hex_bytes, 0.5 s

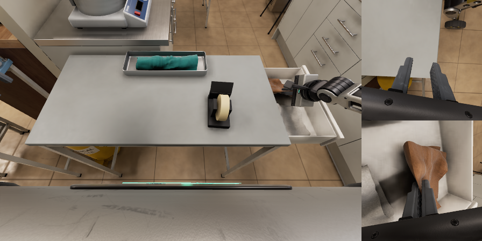R 442 503 407, 1 78 63, 0 -63 78, 3. L -393 250 217, 24 97 0, -17 4 -98, 30. Base. Head 0 62. Camera 1251, 0 88 47, 100 0 0

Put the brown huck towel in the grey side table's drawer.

8057717FC8467F780BF5A800800800800800800B97800800800800800
